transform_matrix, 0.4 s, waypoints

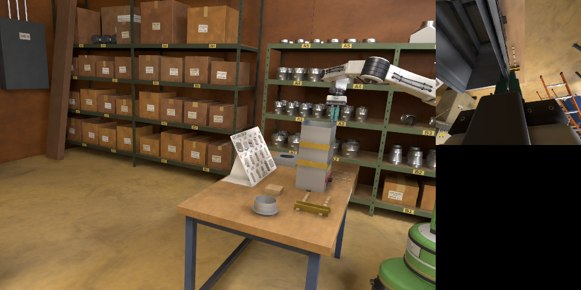R 497 -454 388, 27 15 -95, -44 90 2, 9. Base. Camera 1964 495 604, -59 -78 -22, -80 60 4
matrix: -0.859 -0.436 0.268 0.497 -0.410 0.900 0.151 -0.454 -0.306 0.020 -0.952 0.388; gripper: 0.009
base: 0.000 0.000 0.000

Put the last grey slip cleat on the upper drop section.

matrix: -0.868 -0.443 0.224 0.498 -0.417 0.896 0.154 -0.454 -0.269 0.040 -0.962 0.388; gripper: 0.000
